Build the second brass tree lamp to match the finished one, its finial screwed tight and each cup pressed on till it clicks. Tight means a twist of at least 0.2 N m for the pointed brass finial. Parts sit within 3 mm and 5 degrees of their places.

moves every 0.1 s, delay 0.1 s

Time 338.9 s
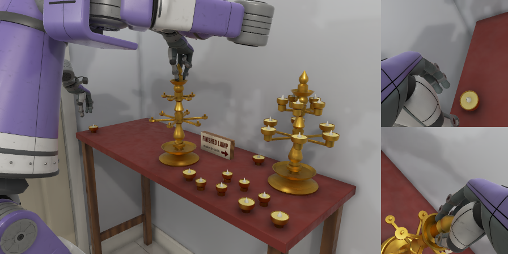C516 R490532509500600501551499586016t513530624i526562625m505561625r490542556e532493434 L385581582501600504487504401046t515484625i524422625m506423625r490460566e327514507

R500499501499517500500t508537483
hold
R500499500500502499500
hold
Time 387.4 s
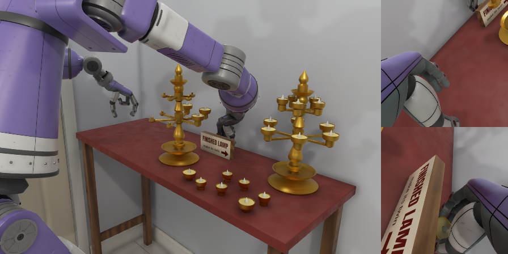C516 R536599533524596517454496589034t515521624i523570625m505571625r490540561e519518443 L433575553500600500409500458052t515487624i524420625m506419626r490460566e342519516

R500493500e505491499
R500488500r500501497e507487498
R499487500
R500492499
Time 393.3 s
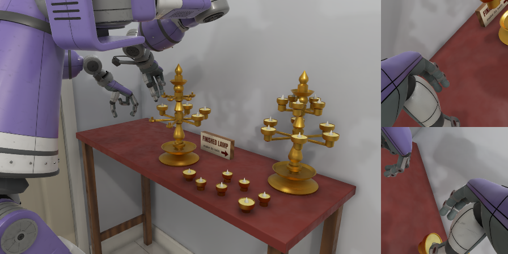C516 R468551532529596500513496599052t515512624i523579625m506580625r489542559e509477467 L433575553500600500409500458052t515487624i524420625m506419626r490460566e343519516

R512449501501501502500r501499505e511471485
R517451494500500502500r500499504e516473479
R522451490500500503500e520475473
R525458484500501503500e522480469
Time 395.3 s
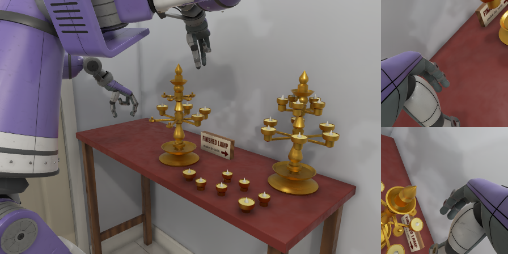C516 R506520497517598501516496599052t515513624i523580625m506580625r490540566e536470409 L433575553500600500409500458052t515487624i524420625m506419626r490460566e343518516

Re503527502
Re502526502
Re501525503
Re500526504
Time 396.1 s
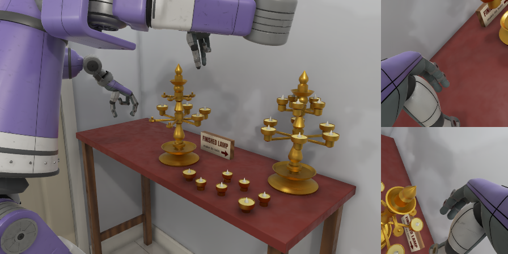C516 R506520497517599501517496599052t515513624i523580625m506580625r490540566e537492413 L433575553500600500409500458052t515487624i524420625m506419626r490460566e343518516

Re493531509
Re490531511
Re488534513
Re485534515
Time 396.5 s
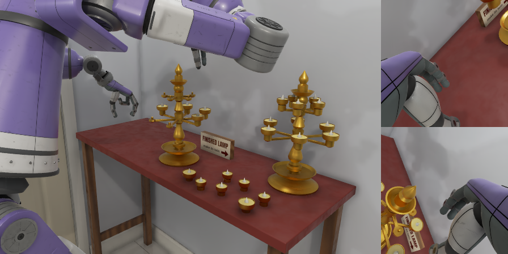C516 R506520497517599502517496599052t515513624i523580625m506580625r490540566e534505416 L433575553500600500409500458052t515487624i524420625m506419626r490460566e343518516

Re484532515
Re488521510
hold
R500500500
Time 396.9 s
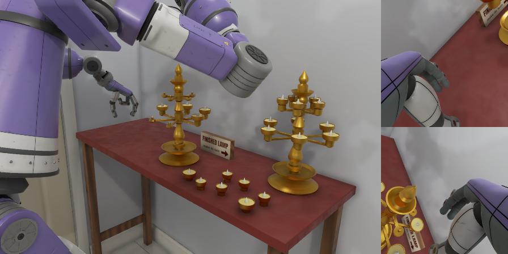C516 R506520497517599502517496599052t515513624i523580625m506580625r490540566e528518422 L433575553500600500409500458052t515487624i524420625m506419626r490460566e343518516

hold
hold
R506490497500500501500e507490496
R512480493e514477489
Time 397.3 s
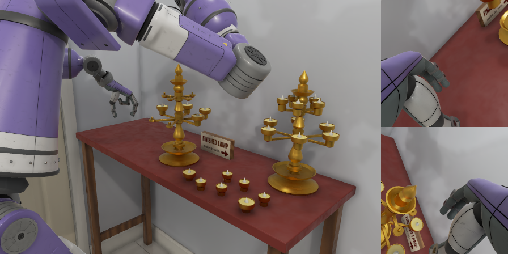C516 R506520497517599501516496599052t515513624i523580625m506580625r490540566e527518422 L433575553500600500409500458052t515487624i524420625m506419626r490460566e343518516

R520471487501500501500e517466481
R526466482501501502500e515468476
R531469475e511476469
R534479469500500502500
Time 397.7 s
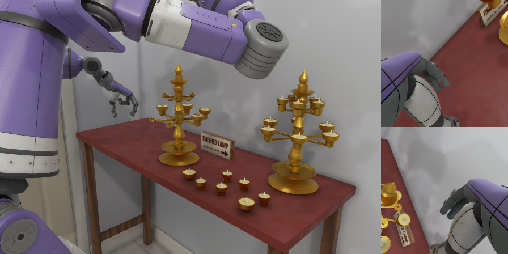C516 R516507490515599502517495598052t515513624i523580625m506580625r490540566e534506415 L433575553500600500409500458052t515487624i524420625m506419626r490460566e342518516

R533497464500501503500
R530511462e495495438
R522518468500500502500e491494444
R514520475e489493453
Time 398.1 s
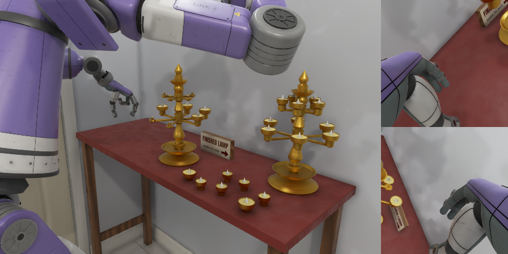C516 R529507475512599502518495598052t515513624i523580625m506580625r490540566e534501393 L433575553500600500409500458052t515487624i524420625m506419626r490460566e342518516

R510520480e488506468
R510525478500500501500e483534481
R511535473500501502500e475555485
R512541468500501502500
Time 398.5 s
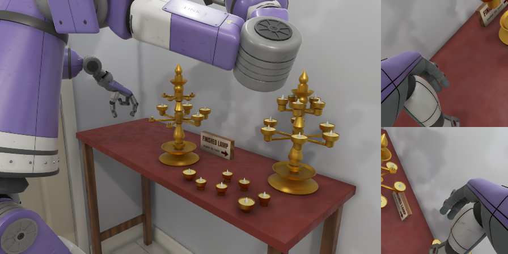C516 R534517466510599503518495598052t515513624i523580625m506580625r490540566e529506378 L433575553500600500409500458052t515487624i524420625m506419626r490460566e343518516

R510543467
R508544467499501501500
R506545468499501502500
R504545469499501502500
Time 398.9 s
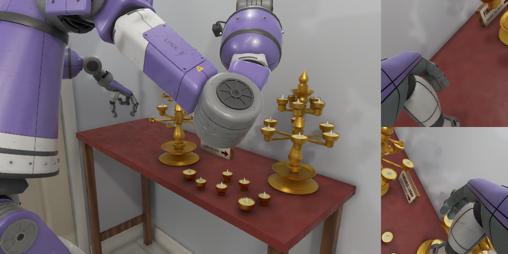C516 R538535452508600504519495598052t515513624i523580625m506580625r490540566e513528369 L433575553500600500409500458052t515487624i524420625m506419626r490460566e342518516

R503544470499501502500
R503544470500501502500
R502544469
R500544468500501502500
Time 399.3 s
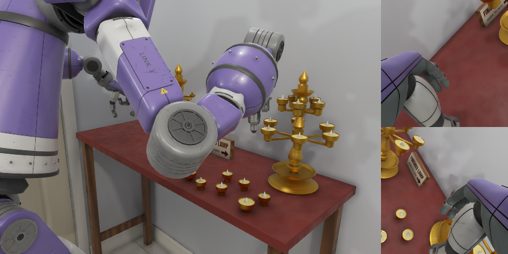C516 R539555438504600504520495598052t515513624i523580625m506580625r490540566e495537362 L433575553500600500409500458052t515487624i524420625m506419626r490460566e342518516

R499542468
R499541468500500502500
R499537470
R499531475500501501500e479503497
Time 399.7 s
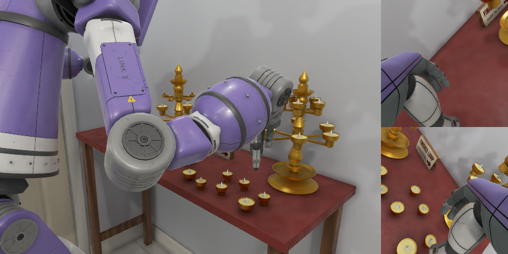C516 R539573425502600505521495598052t515513624i523580625m506580625r490540566e479540356 L433575553500600500409500458052t515487624i524420625m506419626r490460566e342518516

R499521483e486503500
R499512490
R499506496
hold
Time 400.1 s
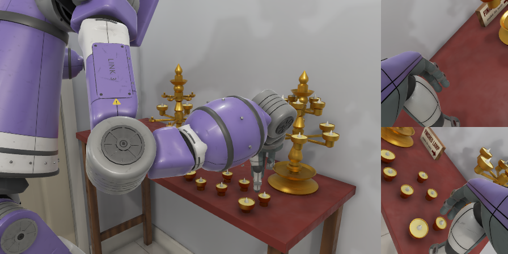C516 R539581418501600505522495597052t515513624i523580625m506580625r490540566e472541355 L433575553500600500409500458052t515487624i524420625m506419626r490460566e342518516

hold
hold
R497507505t500498500i500502500m501502500
R494515509
R492522513500500501500
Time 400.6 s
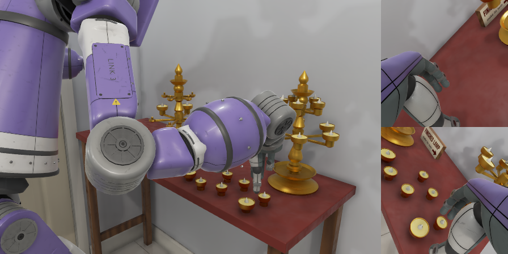C516 R538582419501600505522495597053t515513624i523581625m506581625r490540566e472542356 L433575553500600500409500458052t515487624i524420625m506419626r490460566e343518516

R491525514m500501500
R493525511
R496523505
R498518502
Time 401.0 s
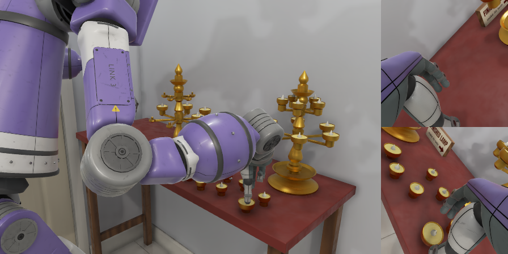C516 R535592424500600504522496597056t515511624i523582625m507582625r490540566e470545359 L433575553500600500409500458052t515487624i524420625m506419626r490460566e343518516

R499513501
R500507500
hold
hold
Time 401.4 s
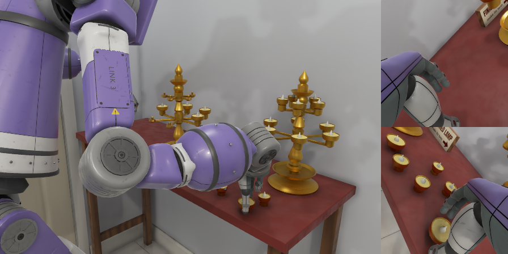C516 R534598424500600505522495597056t515511624i523582625m507582625r490540566e469546361 L433575553500600500409500458052t515487624i524420625m506419626r490460566e343518516

hold
Rt500505500i500495500m500495500
hold
Rt500505500i500495500m500495500
Rt500504500i500495500m500495500
